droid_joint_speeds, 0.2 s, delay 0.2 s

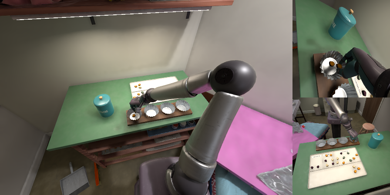R joints 27 37 52 115 -14 12 -31, 471 201 59, 0 0 -100, 55 83 0, 6, tips 15 32 124, 15 61 126, 7 45 67, -10 41 59, -21 41 53. Torso joints 647. Base. Camera 21 150 691, 67 -3 -74, -5 -100 0

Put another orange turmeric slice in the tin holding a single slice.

[-0.07, 0.07, -0.09, 0.01, -0.04, -0.09, 0.00, 1.00, 0.000, 0.000, 0.000, 0.000, 0.000, 0.000, 0.000, 0.000, 0.000, 0.000, 0.000, 0.000, 0.000, 0.000, 0.000, 0.000, 0.000, 0.000, 0.00]
